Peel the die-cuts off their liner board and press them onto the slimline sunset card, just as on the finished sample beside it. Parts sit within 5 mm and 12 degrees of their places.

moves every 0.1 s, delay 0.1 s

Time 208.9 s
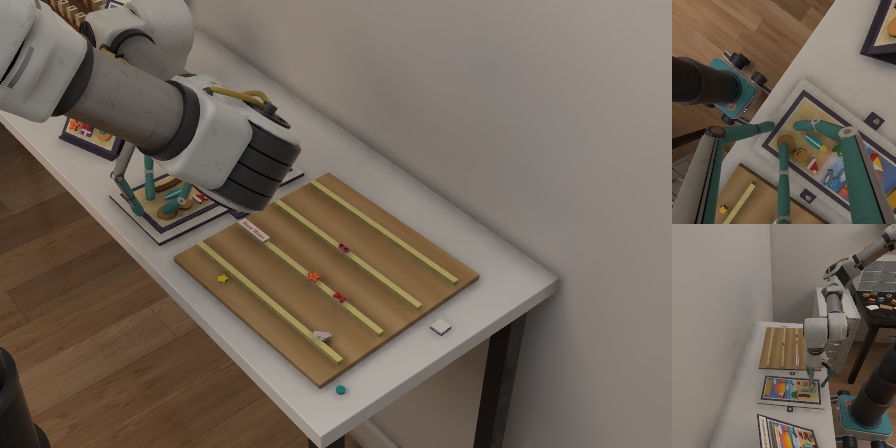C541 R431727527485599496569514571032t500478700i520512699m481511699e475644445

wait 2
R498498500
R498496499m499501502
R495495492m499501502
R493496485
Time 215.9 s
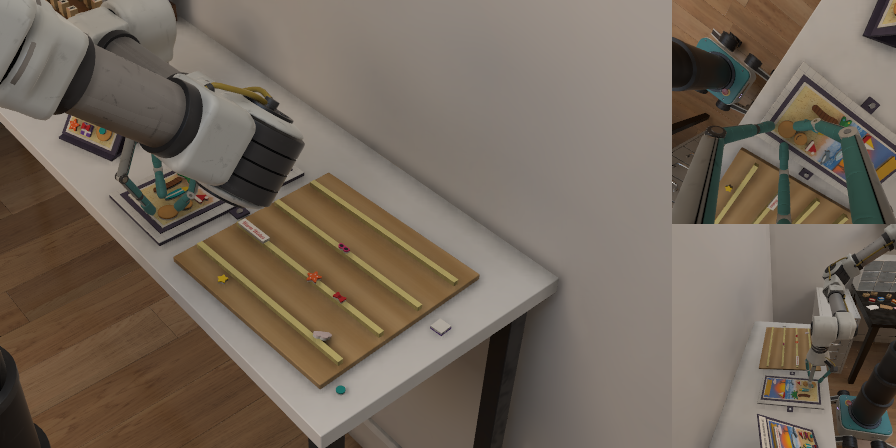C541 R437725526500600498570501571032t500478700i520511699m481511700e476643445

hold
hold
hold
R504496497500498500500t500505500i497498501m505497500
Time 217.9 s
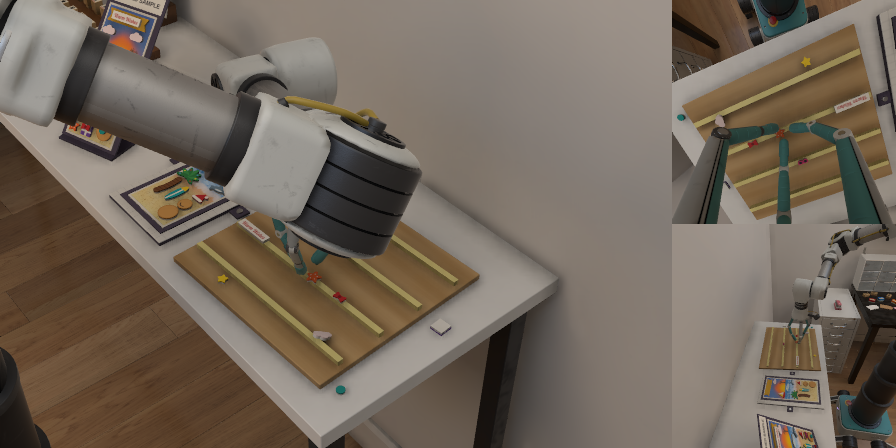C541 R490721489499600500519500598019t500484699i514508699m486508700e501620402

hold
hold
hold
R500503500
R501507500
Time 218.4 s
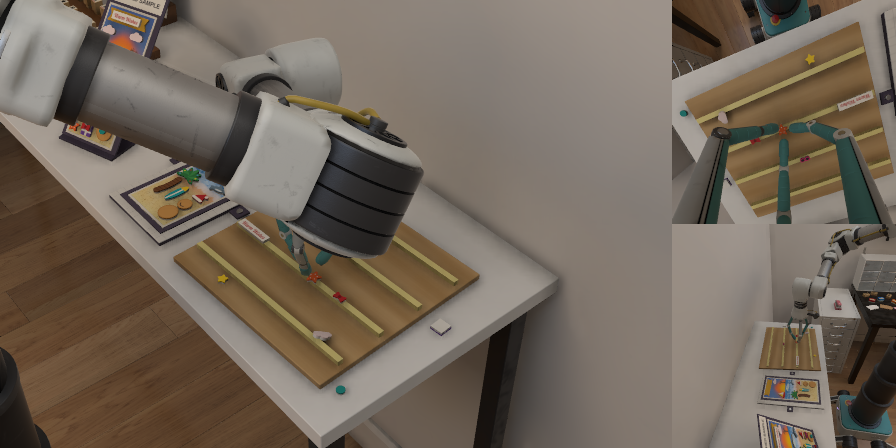C541 R491721489500600500519500598019t500484699i514508699m486508700e501620402

R501510500
R501511500
R500510501
R500509501
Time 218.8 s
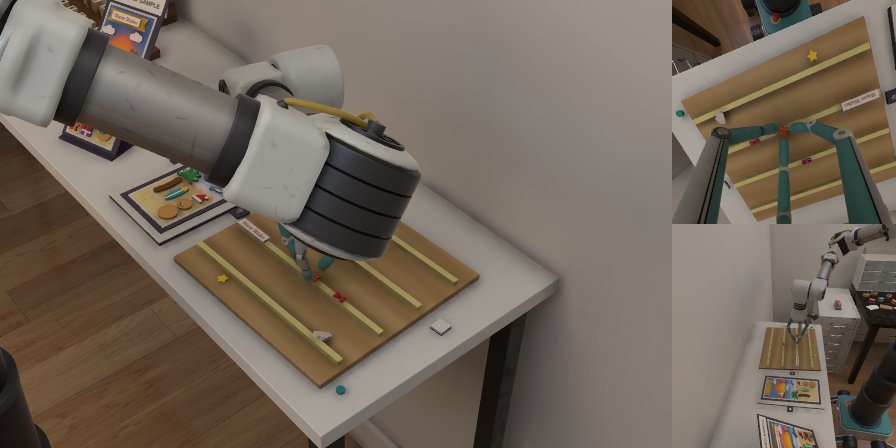C541 R492724489499600500519500598019t500484699i514508699m486508700e501622403

R499506501
R499503500
hold
hold
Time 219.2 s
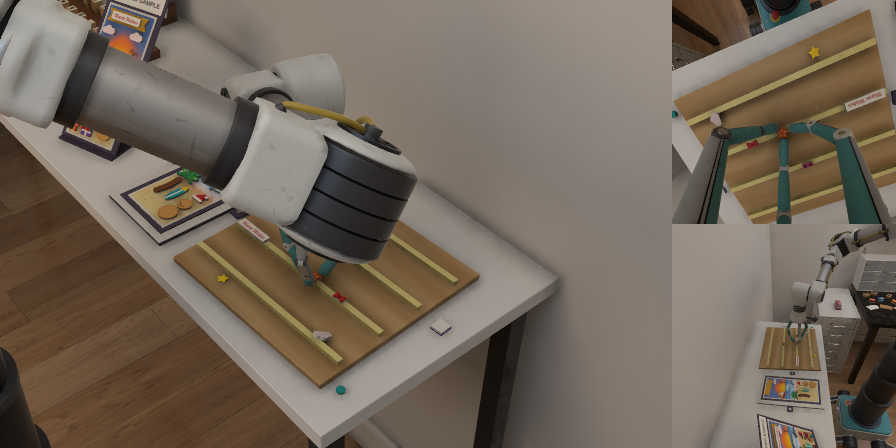C541 R492726489500600500519500598019t500484699i514508699m486508700e500623403

Rt500503500i498499500m503499500
Rt500505500i496498500m505497500
Rt500505500
Rt500501500i496497500m505497500
Rt500502499i499499499m503498499
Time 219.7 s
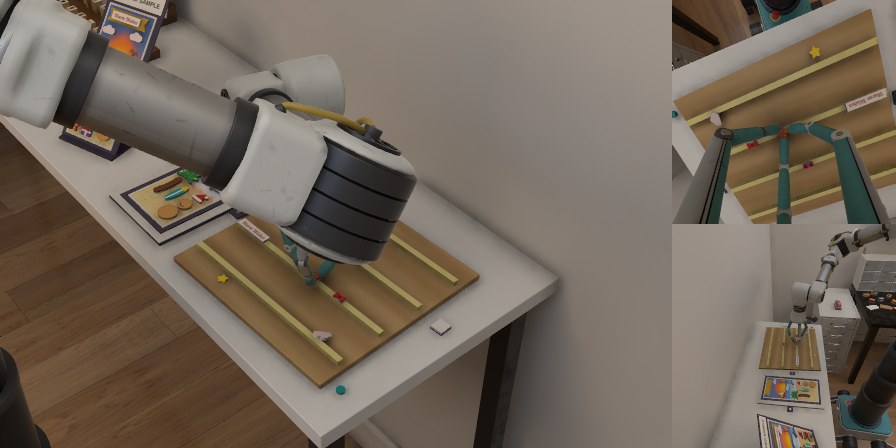C541 R492726489500600500519500598012t500487700i511506700m489506700e500623403

Rt500507497i493496497m508495496
Rt500508497i491495496m510494495
R498500500m509495496
Rt500506499m508495497
Rt500507498i492496497m510494496
Rt500508498i491495497m511493496
Rt500509497i489494496m513492495
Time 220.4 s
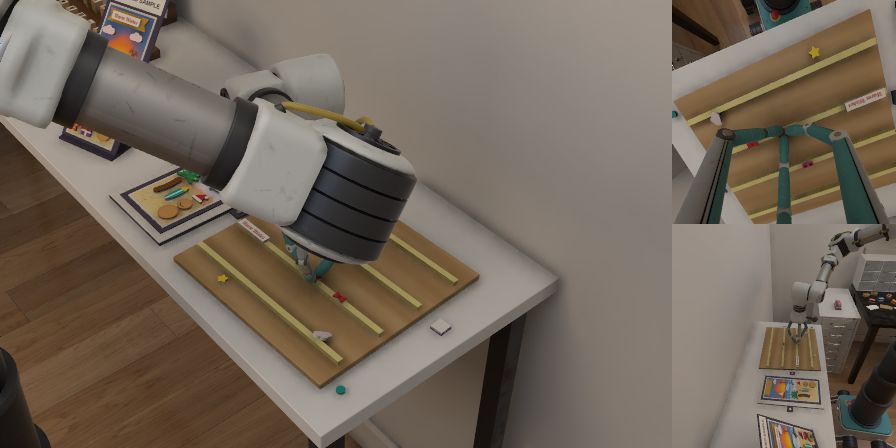C541 R492726489500600500519500598005t500491698i507504698m491505699e500623403

Rt500510496i488493495m514492494
R499498500m515491494
R499494500
R496490502500499500500
R489488507500497500500t500506498i493495497m510494496
R476489516500492500500
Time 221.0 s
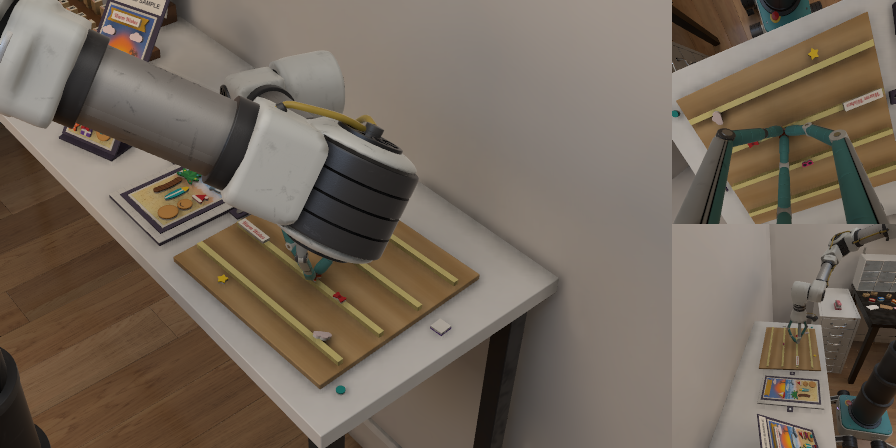C541 R491724489500600500518500598005t500492698i507504698m492505699e500622403

R461491528500487499500
R448493537500483499500e496506541
R439494543500481500500
R435496546500480500500
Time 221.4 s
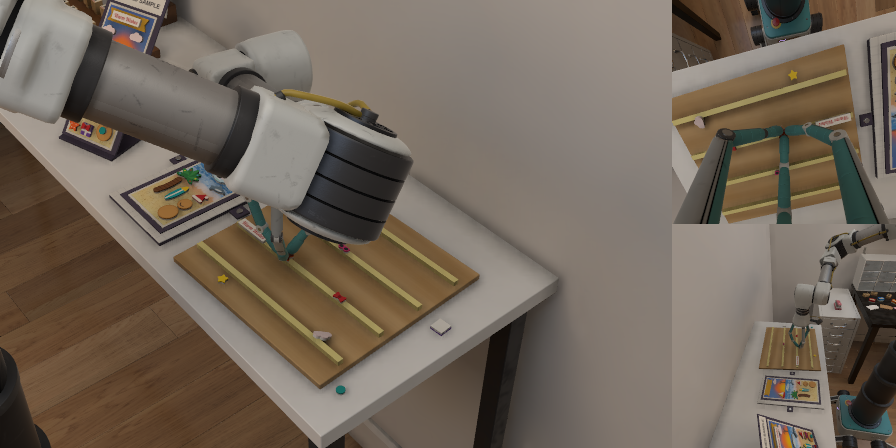C541 R477722500500600500502500600005t500491698i507504698m492505699e499624415

R433497546500479500500
R432498546500478500500
R433498546500478500500
R433499546500479500500e474507561
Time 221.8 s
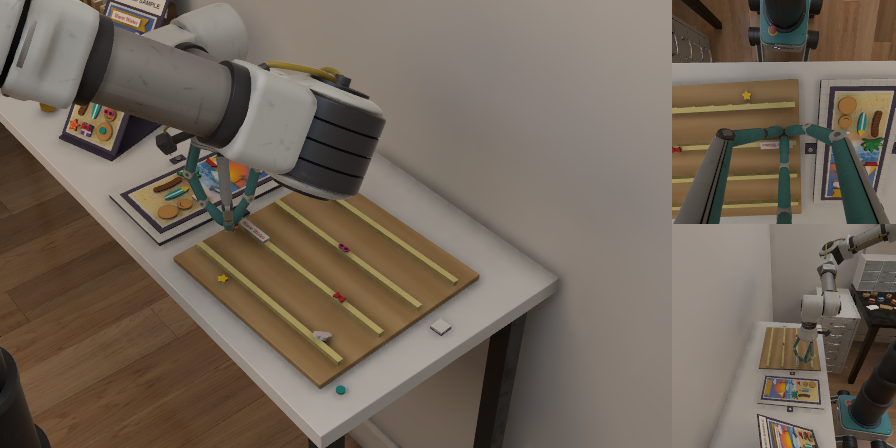C541 R456721514500600500478500598005t500491698i507504698m492505699e493628434

R433500547500479500500e470505562
R434501546500479500500e466503560
R435503545500479500500e462504557
R443504539501482500500e464503548
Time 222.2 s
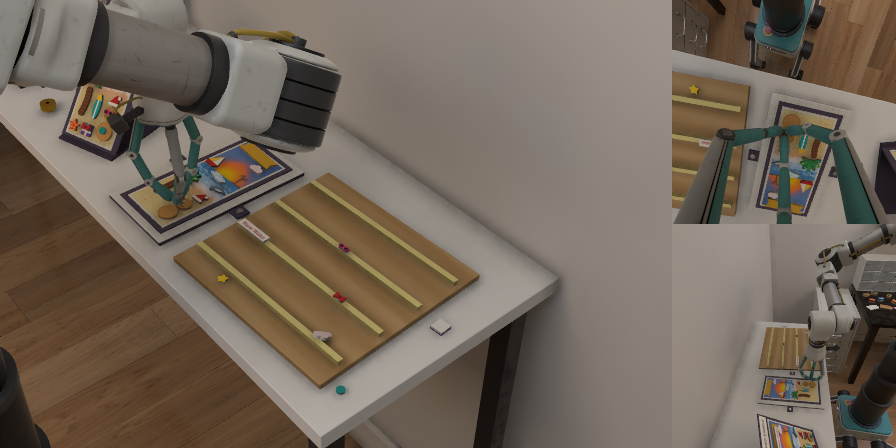C541 R436722529500600499456501590005t500491698i507504698m492505699e483630454

R456506530501486500500
R471506519501491500500
hold
hold
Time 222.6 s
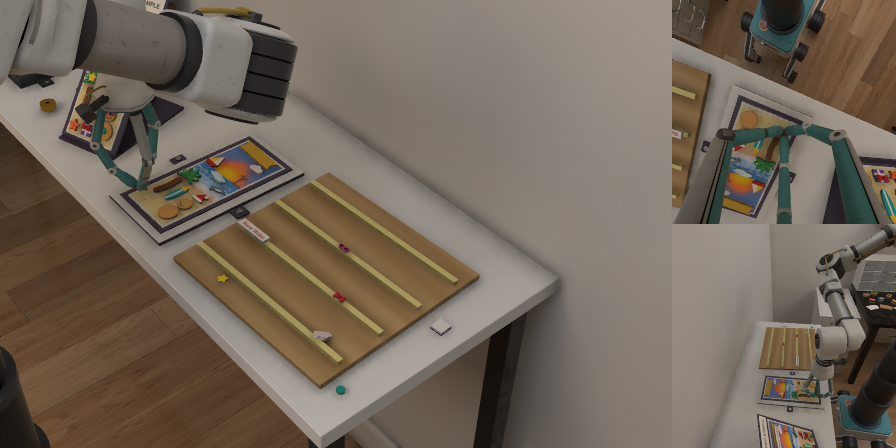C541 R424724537500600500445500584005t500491698i507504698m492505699e474631463

hold
hold
R499501500
R500504501
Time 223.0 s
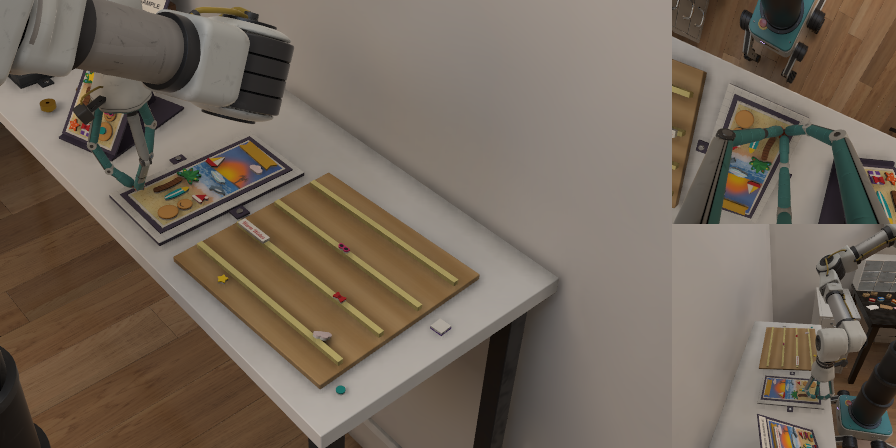C541 R424724537500600500445500583005t500491698i507504698m492505699e474631463

R501506501
R501506501
R500506500
R499506500
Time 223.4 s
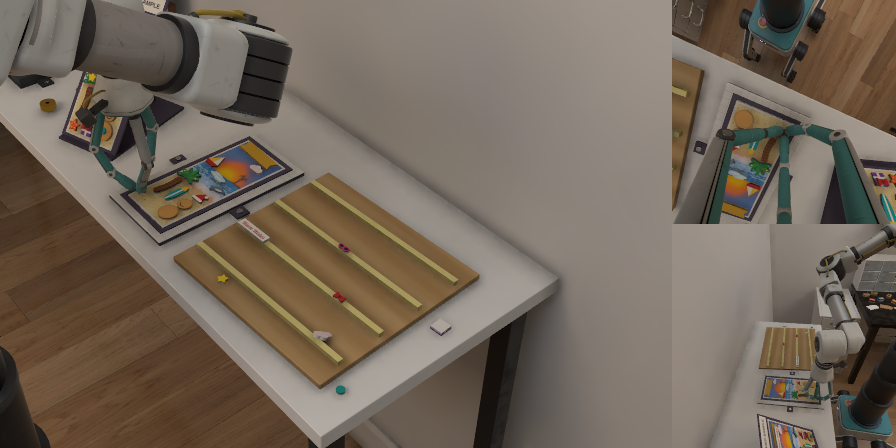C541 R424726537500600500445500583005t500491698i507504698m492505699e474632463

hold
R499503500i493496497
R499501500t500503499i496497498m506496497
Rt500497500i501501500m500499499
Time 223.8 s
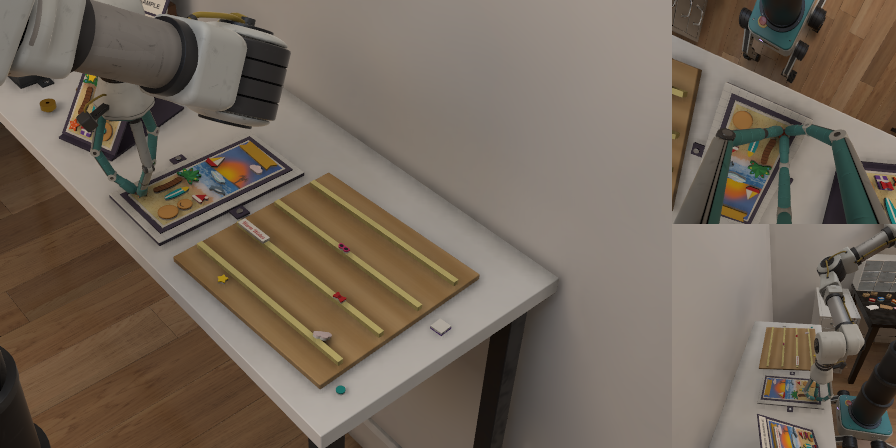C541 R424728537500600500445500583005t500491698i507504698m492505699e473632463

Rt500494501i505503501m496502500
Rt500494502i506504502m495503501
Rt500496501
hold
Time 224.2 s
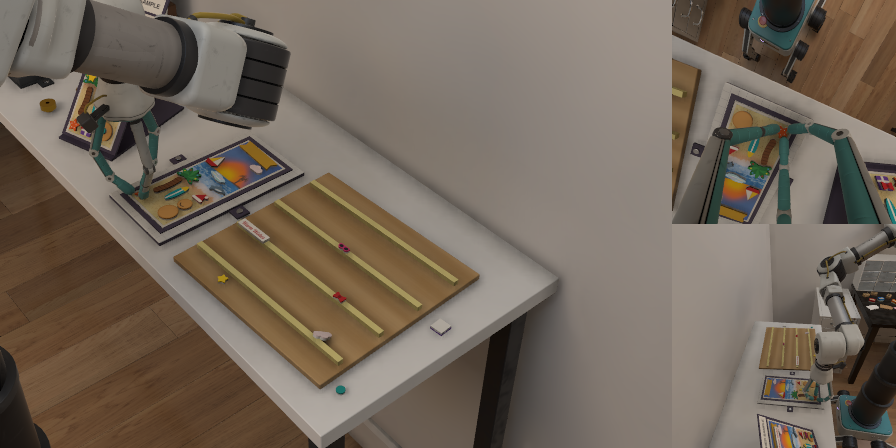C541 R424728537500600500445500583017t500485700i513508700m487508700e473632463

R499497500m499500500
R499494500
R499491500
R499489500
hold
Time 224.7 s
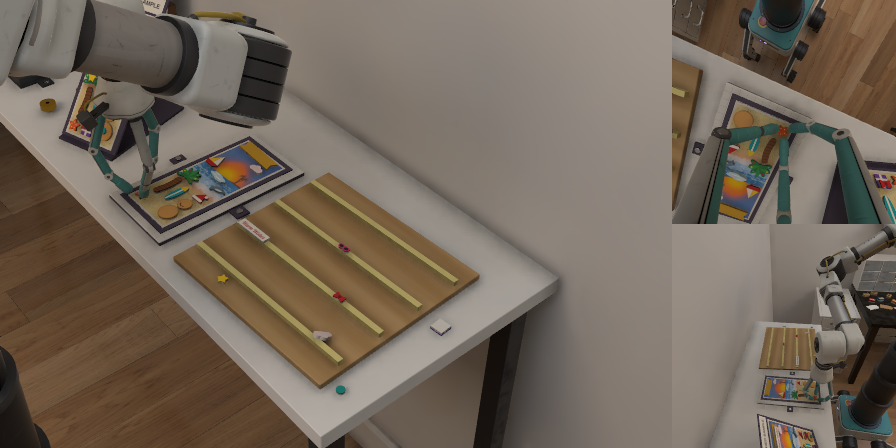C541 R424726537500600500445500584018t500485699i513508700m487508699e474631463

hold
hold
hold
R498499497495499499500t500497500i502501500m498501500
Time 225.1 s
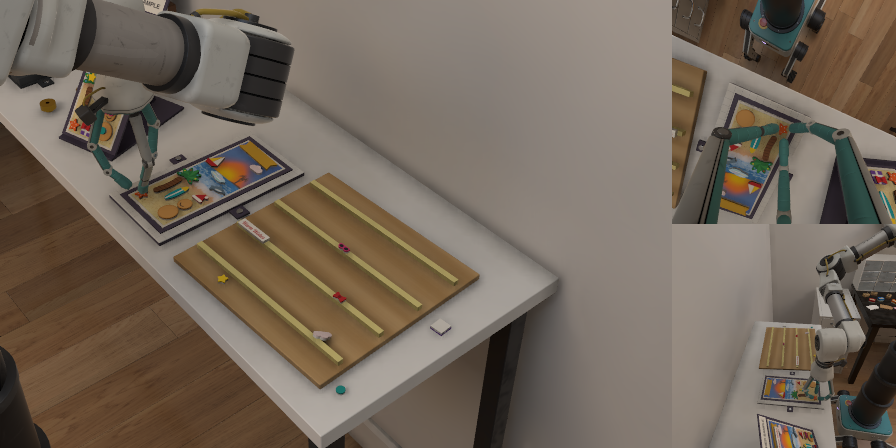C541 R424725537500600500445500584018t500485699i513508700m487508699e474631463

R497499493490499499500t500496500i504502500m497502500
R496499491487500499500m497502500
R496500491487500499500
R497502493
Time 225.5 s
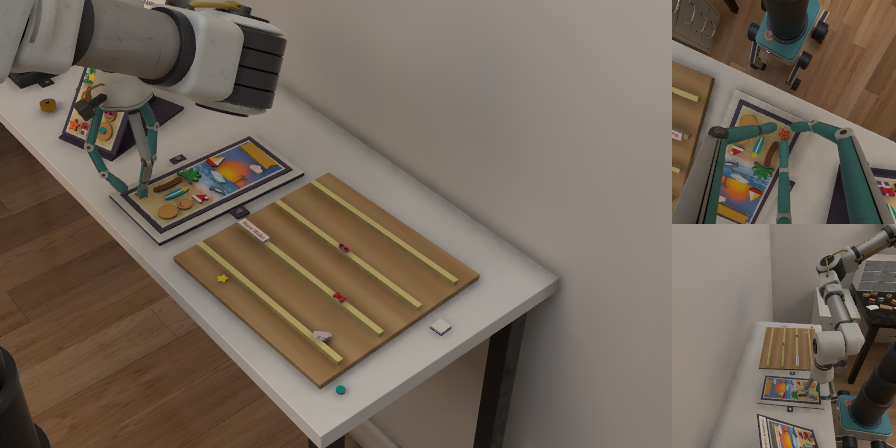C541 R424725534501599489445510583026t500481699i517510700m484509700e471630467

R498504496495500500500
R499505498
R499505499
hold
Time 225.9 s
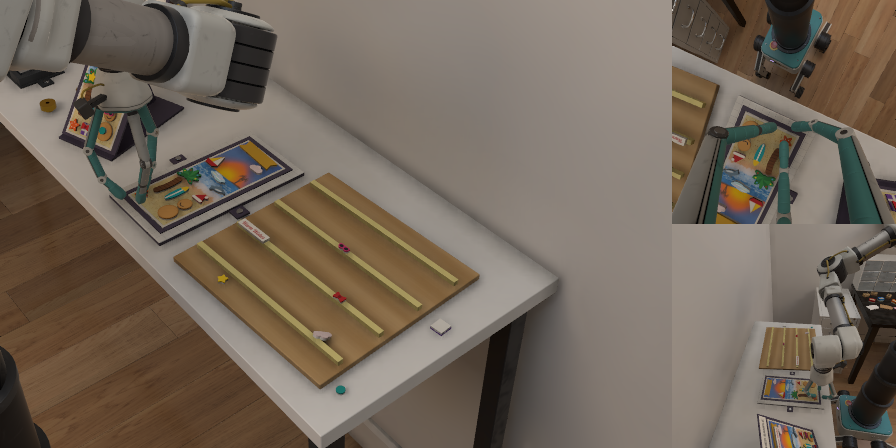C541 R424726533501599484445513582026t500481699i517510700m483510700e470631468

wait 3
R499500500
hold
hold
R499501500
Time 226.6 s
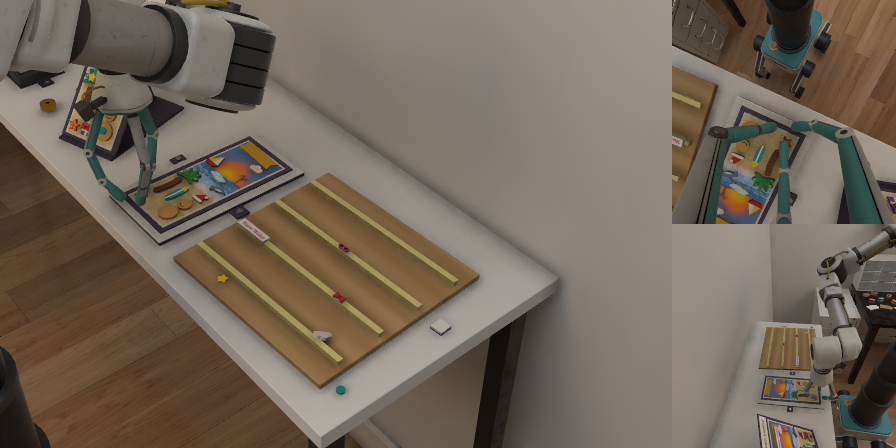C541 R424727533501599485445513582025t500481699i517510700m484509699e469631468

hold
hold
Rm499501501
hold
Rm498501501
hold
R499501500
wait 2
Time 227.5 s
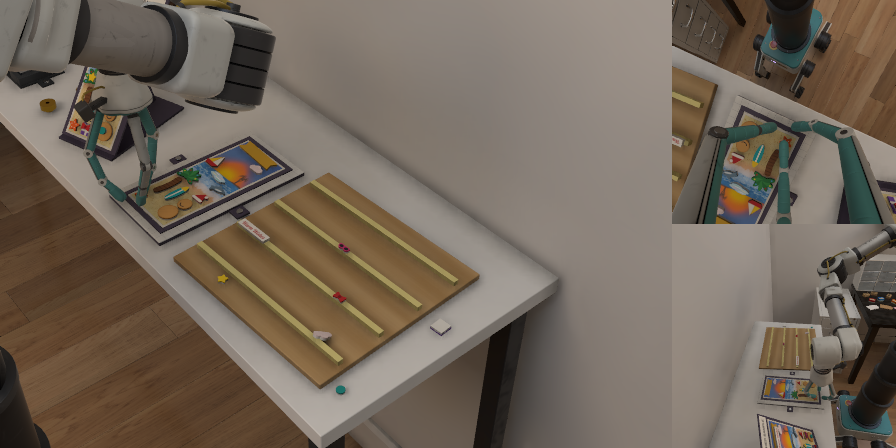C541 R424727533501599485445513582025t500481699i517510700m484509699e469631468

R499498500m497502501
R499496499
R500495495
R500496490
R500499491m501499500
R500502494
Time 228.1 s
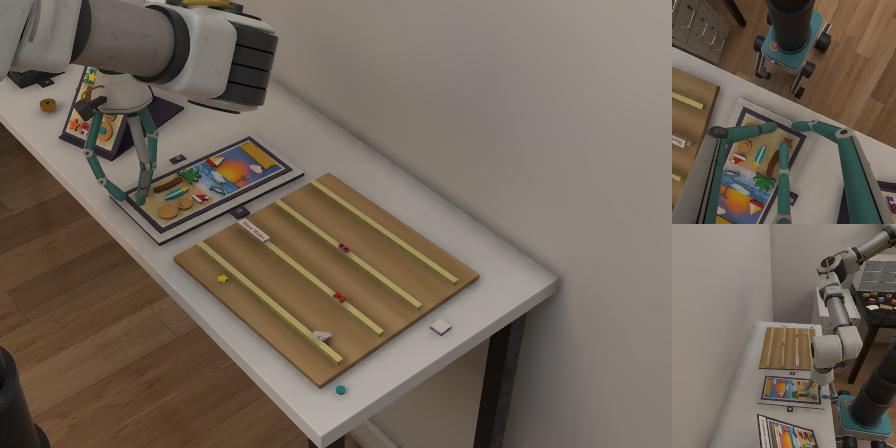C541 R424726531501599484445513582027t500481699i517510700m482511700e471631467

R499503498
R499503500m501500500
R499502501
R498501502
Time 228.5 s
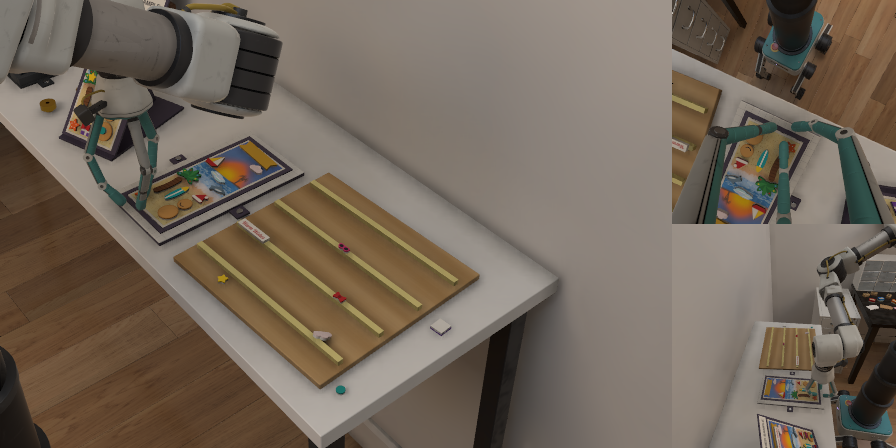C541 R424727530501599484445513582026t500481699i517510700m483510700e471631466

hold
R498500503
hold
R499498501
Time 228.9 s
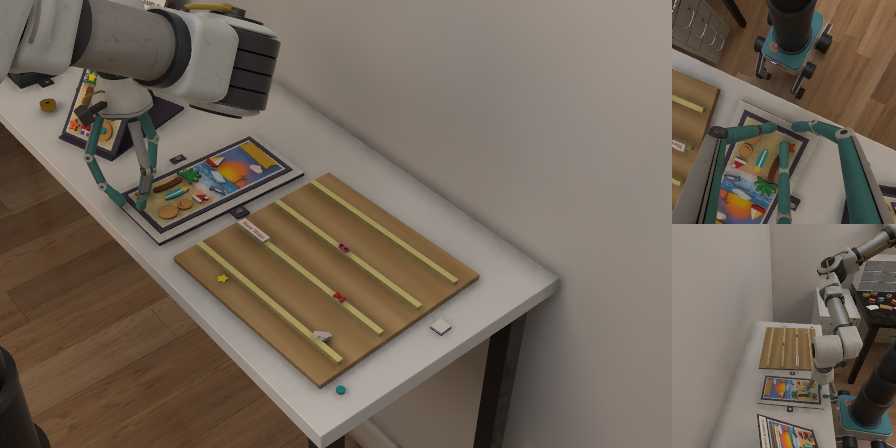C541 R424727531501599484445513582026t500481699i517510700m483510700e470631467

R499494499
R500489498501500500500
R500490504505500500500
R500493512510500500500
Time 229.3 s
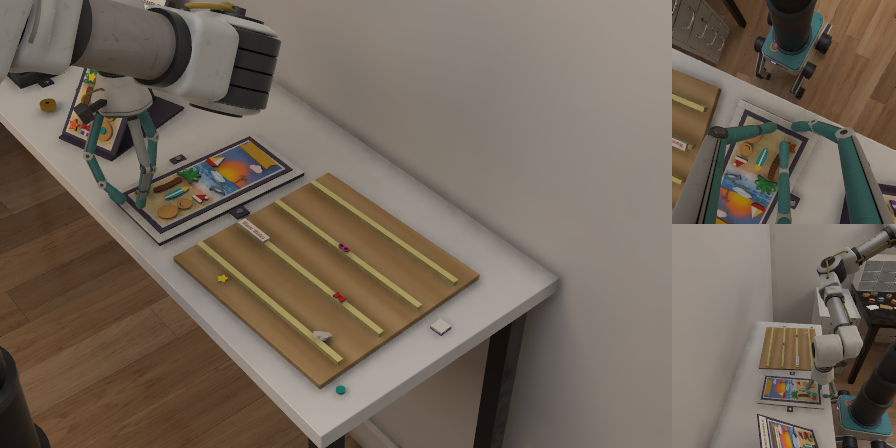C541 R424726531501599485445513582026t500481699i517510700m483510700e472631466

R499497517512500500500
R499498516512500500500e507500493
R499499512509500500500
hold
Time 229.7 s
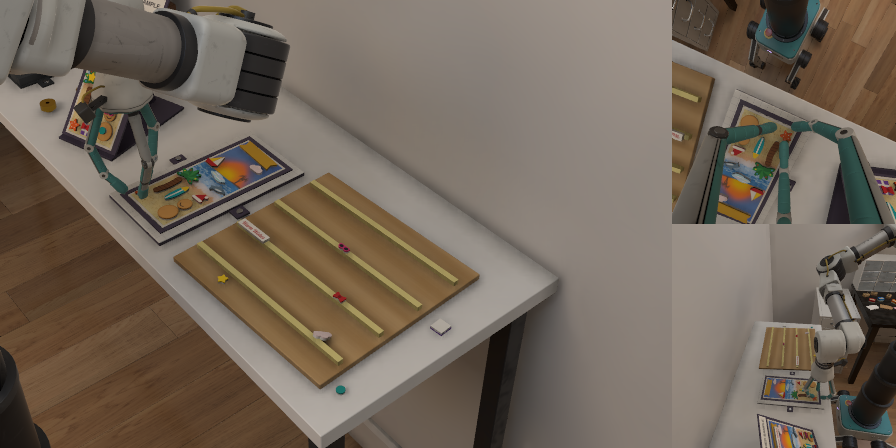C541 R424725536500600497445503583026t500481699i517510700m483510700e474631464

hold
hold
hold
R504500501502500496500
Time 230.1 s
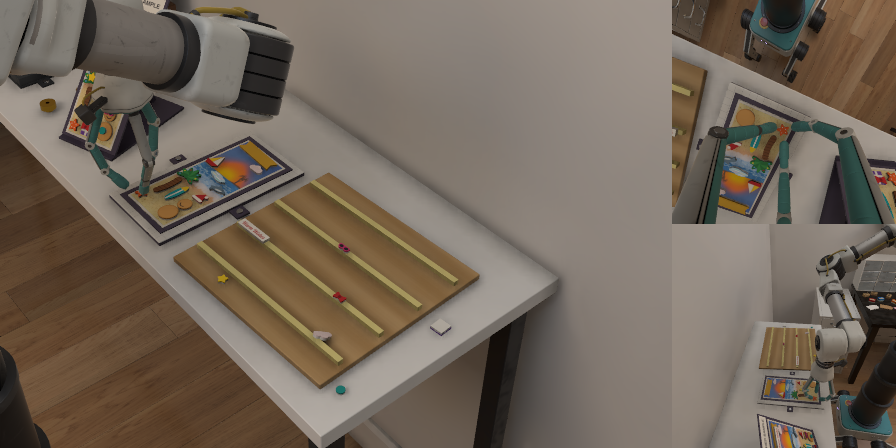C541 R424725537500600500445500583026t500481699i517510700m483510700e474631463

R509500502505500492500
R512500503507500489500
R512500504507500489500
R508503503
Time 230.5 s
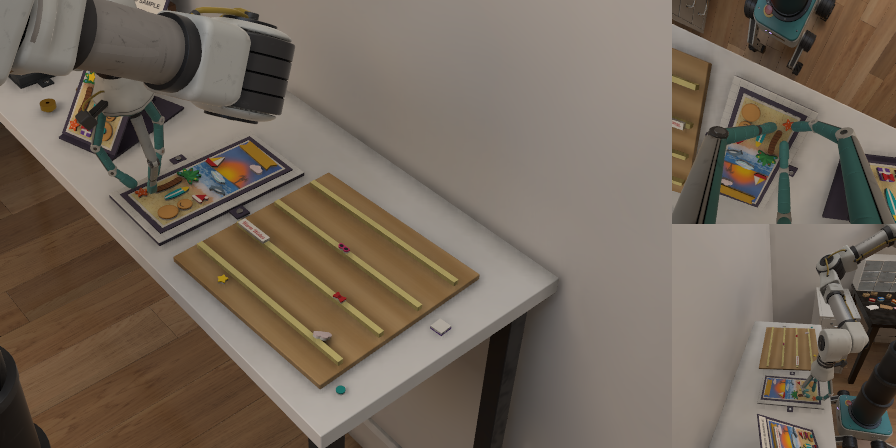C541 R428725539510599506445500583026t500481699i517510700m483510700e475631463

R504505502
R501506501501500498500
R499504500
R499502500
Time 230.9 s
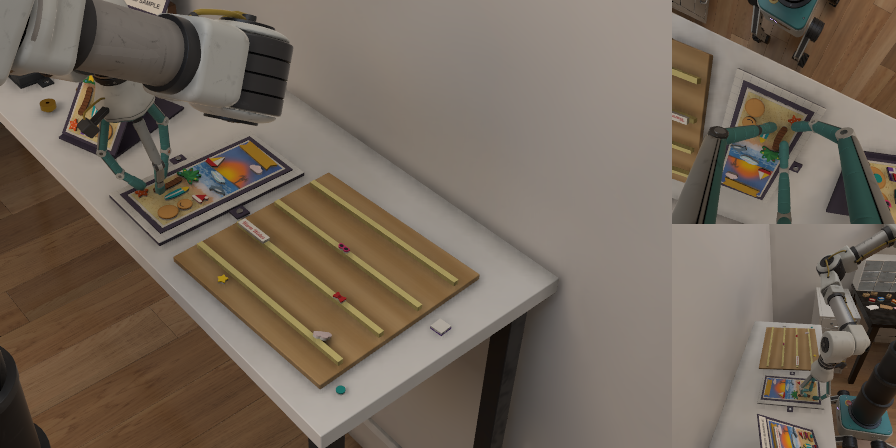C541 R430726539513599508445501583026t500481699i517510700m483510700e474631463

R498501500
hold
hold
hold
R499501500
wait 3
R499502500
hold
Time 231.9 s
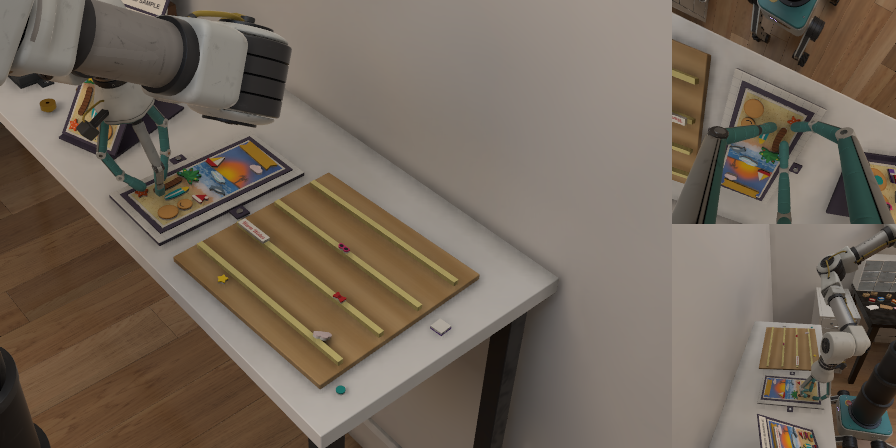C541 R430727539513599508445500583025t500481699i516509699m483510700e474632463

hold
R500501500i502501501
Ri502502501
Ri503502501
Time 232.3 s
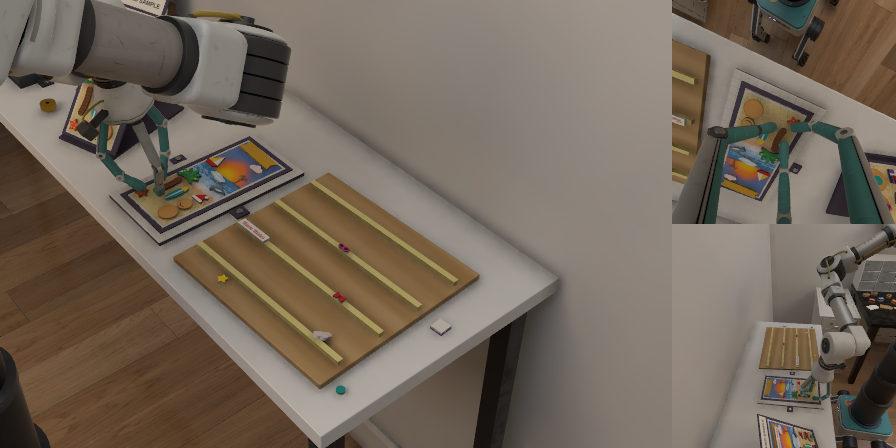C541 R430727539513599508445500583025t500481699i516509699m483510700e474632463

hold
R499500500
R499497500
R498495503i503502502
R496495509
R495497512i500500501
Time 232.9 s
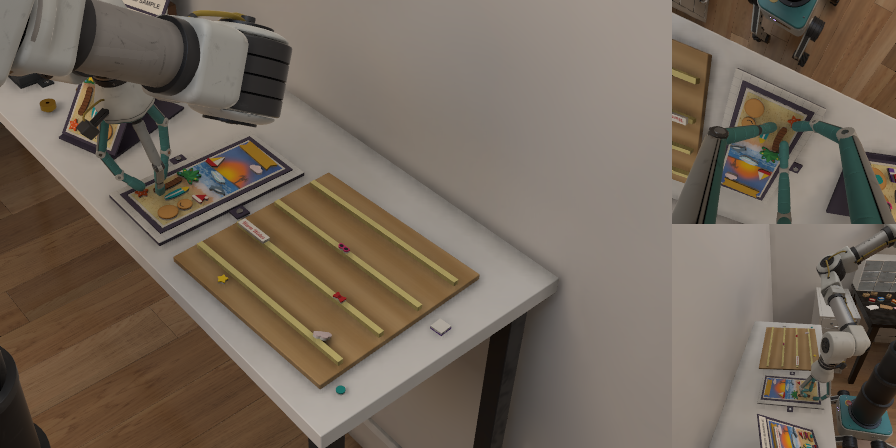C541 R430726540513599508445500583028t500481699i519511700m483510700e474632463

R496501510i498499499
R497504505
hold
R499503500
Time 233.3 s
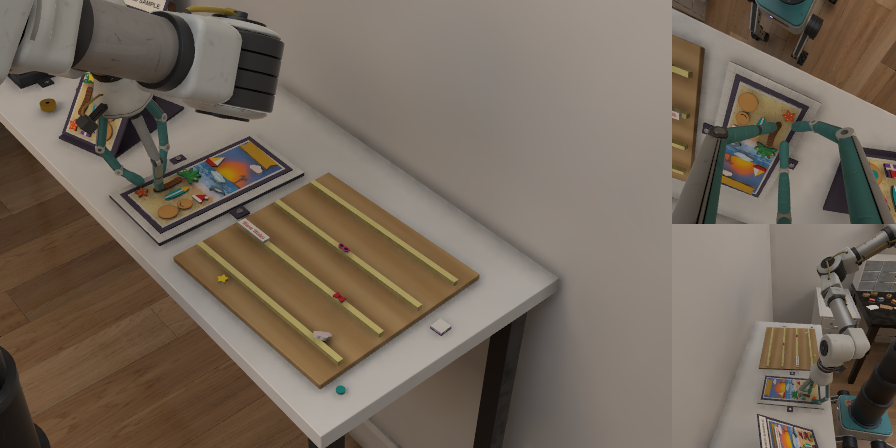C541 R429727542513599508445501583026t500481699i517510700m483510700e472632465

R499501499
R499501498
R500500497
hold
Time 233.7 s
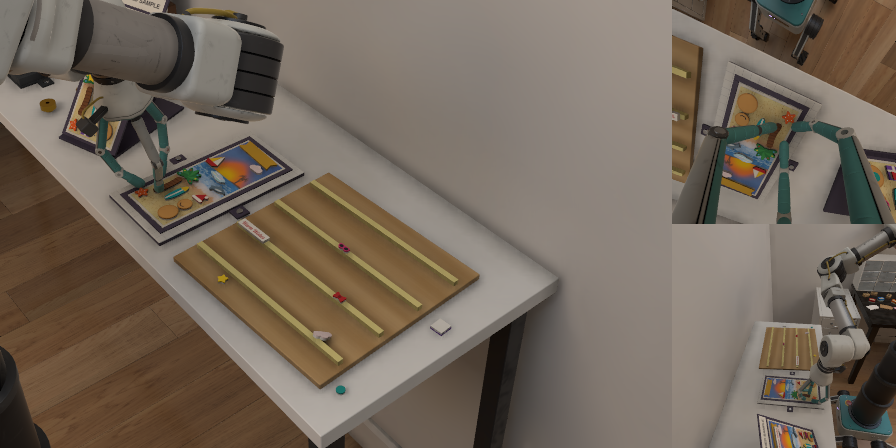C541 R429727542514599508445501583026t500481699i517510700m483510700e472632465

R499499498
R498496500
R498491502
R496489501498500502500
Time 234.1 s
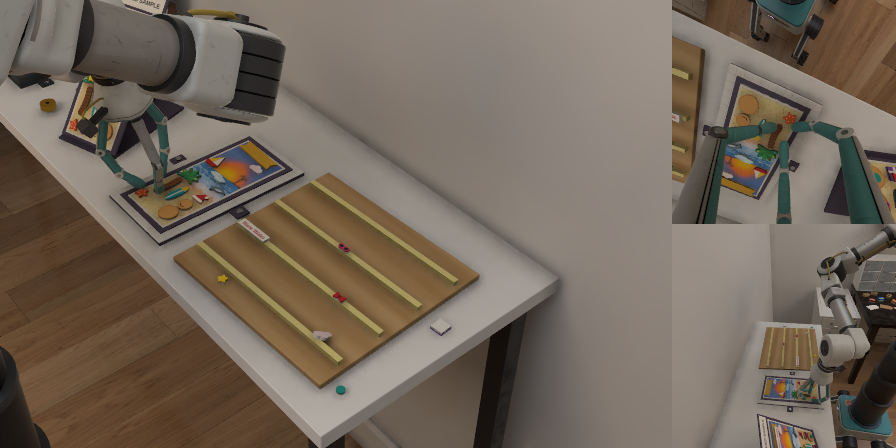C541 R429727541514599508445501583026t500481699i517510699m483510700e472632464

R492491496496500507500e505494501
R489495491494500510500
R489497488493500511500
R490498490494500509500
